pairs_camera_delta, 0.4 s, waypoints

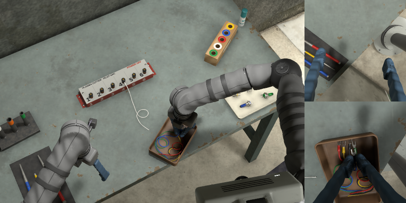R 108 114 1751, 0 48 88, 87 44 -24, 5. L -214 214 1521, 2 45 89, 87 44 -24, 124. Camera 1624, 0 -48 -88

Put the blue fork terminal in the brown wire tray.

R: position x=+0 y=+0 z=+0 grip=+26 | L: position x=+0 y=+0 z=+0 grip=+1
